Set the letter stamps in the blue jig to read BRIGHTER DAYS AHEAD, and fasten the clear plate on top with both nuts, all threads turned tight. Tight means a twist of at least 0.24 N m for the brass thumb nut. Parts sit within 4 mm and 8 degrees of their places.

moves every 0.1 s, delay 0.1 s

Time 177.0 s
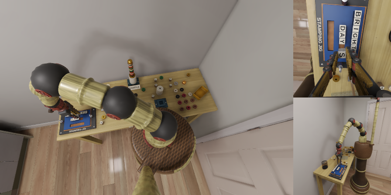C565 R361737323500600501476499597021e425587305

R503511499
R502505500
R501501500500500500500
hold
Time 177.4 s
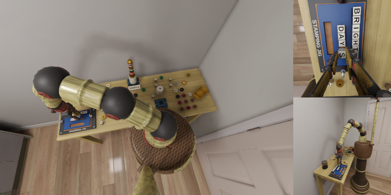C565 R361742323500600501481499598021e424589305

hold
R501504500
R501510500
R501513500
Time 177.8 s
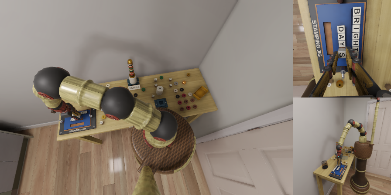C565 R360744323500600501481499598021e423592306

R501511500
R501508500
R502506500
R501505500
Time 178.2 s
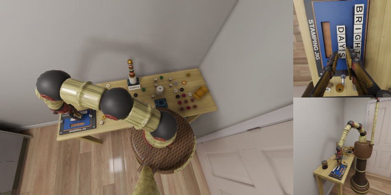C565 R361749323500600501481499598021e422595306

R502505500
R502506500
hold
hold
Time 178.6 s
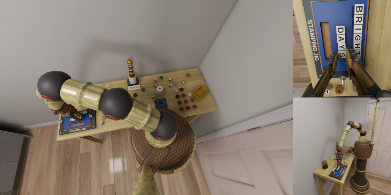C565 R359750323499600501481499598021e420596306

R502502500500500499510
R502500500
hold
hold
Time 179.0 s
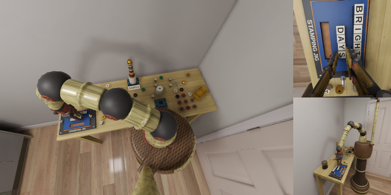C565 R360750323500600501481499598021e421596306

hold
R503500499499500500497
R503500499
R503501500500500500500
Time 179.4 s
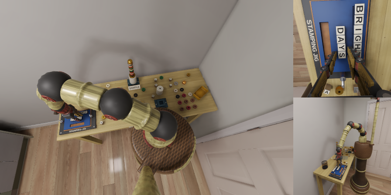C565 R360750323500600500481500598032e422597306

hold
hold
hold
hold
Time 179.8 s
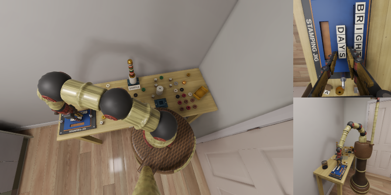C565 R360751323500600501481499598022e421597306

hold
hold
R502498500500500500506
hold
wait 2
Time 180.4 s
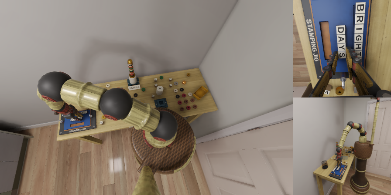C565 R361751323501600501481499598026e421597306

hold
hold
R501495500
R501488500
R502475501500498501500
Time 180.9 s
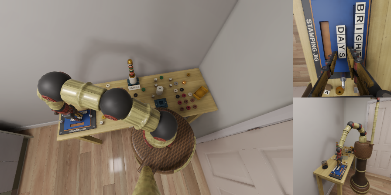C565 R361751323501600501481499598028e421597306

R504462504500494500500
R507453509500489500500
R511451514500484500500
R516454521500481500500
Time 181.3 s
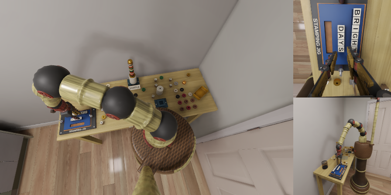C565 R362735325500600501470499595028e428582306

R518459526499479499500
R521465531499479499500
R524471535500479499500
R527477539500480500500
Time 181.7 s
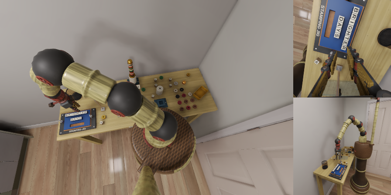C565 R369720336499600501444499583028e437571312

R529483540500480500500
R529488542500480500500
R529493542500480499500
R529499543500479499500
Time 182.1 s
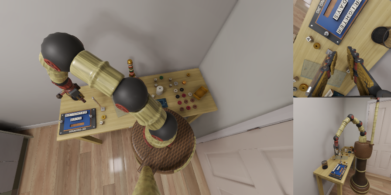C565 R379714351499600500425499566028e443567318

R529505542500479500500
R528511541500480500500
R527516539501480500500
R525523537501479500500e499520530
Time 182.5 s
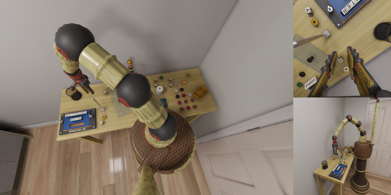C565 R391717370499600500408499538028e449570331

R524529533500479500500
R521535529500480500500
R518539525501480500500
R514540518501482500500
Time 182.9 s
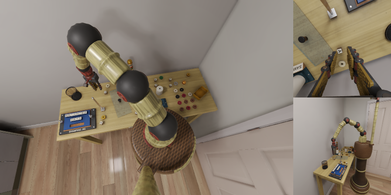C565 R399730383499600499400499510028e449580342

R509539510501485500500
R505531504501491500500
R502521501501496501500
R501510499
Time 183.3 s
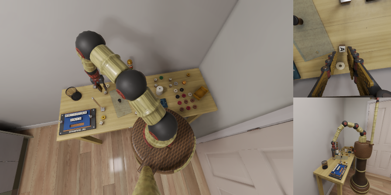C565 R403746387500600500400500492028e447590346

R501503499
R501499499
hold
hold
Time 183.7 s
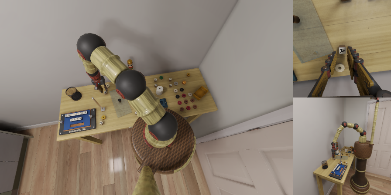C565 R403748387499600500400499491028e447591347

hold
hold
R500498499
hold
hold
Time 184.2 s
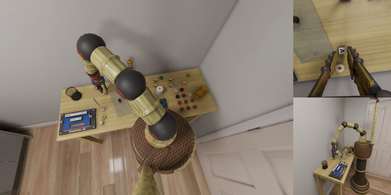C565 R402748387499600500400499492028e446591347

hold
R502504499
R502510499
R502514499
R501514500
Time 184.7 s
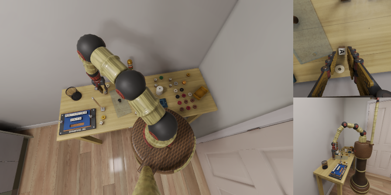C565 R402751387499600500400499492028e445594348

R501511500
R501507500
R502503499
hold
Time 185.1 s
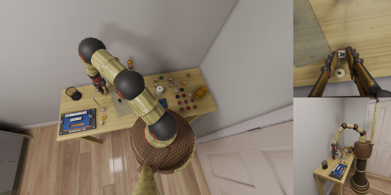C565 R403755387499600500400499492028e445597348

hold
R500498500500500500485
hold
R501498500
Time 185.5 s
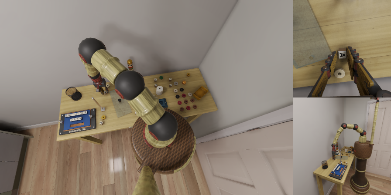C565 R402756387499600500400499492028e445598348

hold
hold
hold
hold
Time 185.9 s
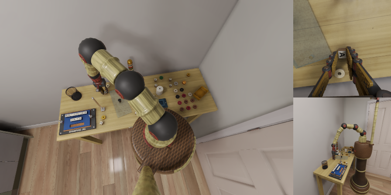C565 R403756387499600500400499492022e445598348

hold
hold
hold
hold
